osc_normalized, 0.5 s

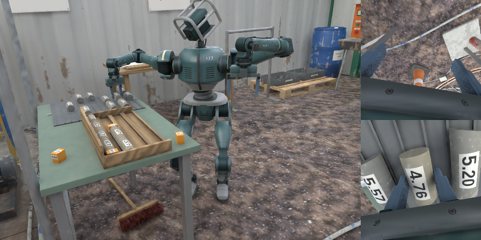R 145 -533 37, -1 0 -100, 63 -77 0, 42. L 478 251 164, 0 0 -100, 0 100 0, 110. Base. Camera 1686 241 507, -91 -22 -37, -21 98 -5

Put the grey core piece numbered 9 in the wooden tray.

[0.346, 0.129, 0.343, 0.000, 0.000, 0.000, 0.42, 0.000, 0.000, 0.000, 0.000, 0.000, 0.000, -1.00, 0.000, 0.000, 0.000]
